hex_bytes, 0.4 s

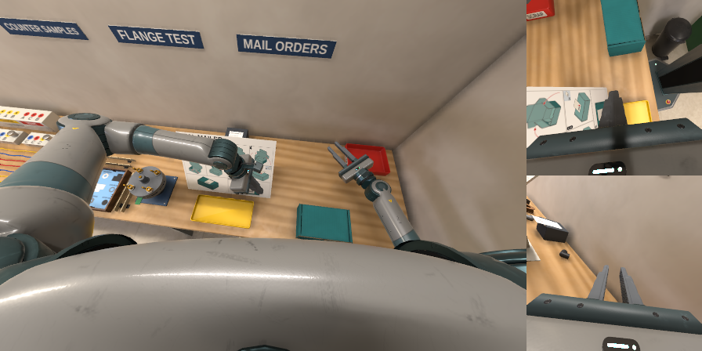R 322 657 479, -43 14 89, 80 -39 45, 26. L -15 652 263, 38 93 -5, -14 0 -99, 0. Base. Head 1 63. Camera 832, 0 89 45, 100 0 0

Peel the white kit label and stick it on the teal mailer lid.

80C7FA7F5800800800CB27FF80D7FA800800800FFF8ED802868800800
